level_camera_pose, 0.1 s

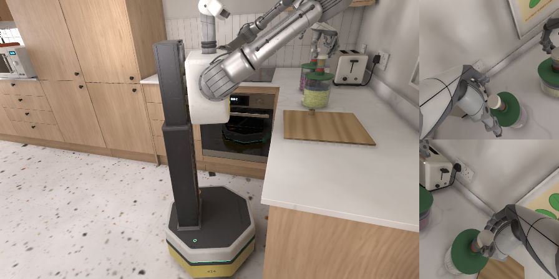R 514 166 1082, 2 100 0, 98 -2 -20, 37, tips 14 23 134, 26 77 135, 8 77 136, -11 47 60. L 557 106 1319, 0 100 0, -94 0 33, 104, tips 9 10 133, 25 -112 135, 6 -113 135, -11 -113 131. Base. Camera 1311, -3 47 88, 100 6 0
R629541520502600500598498480037t500500500i500500500m500500500r500500500 L639527580500600500406500533104t500500500i500500500m500500500r500500500 B500500500

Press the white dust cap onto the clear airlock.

R629543520502600500598498480023t503542484i497478494m499478492r500499500
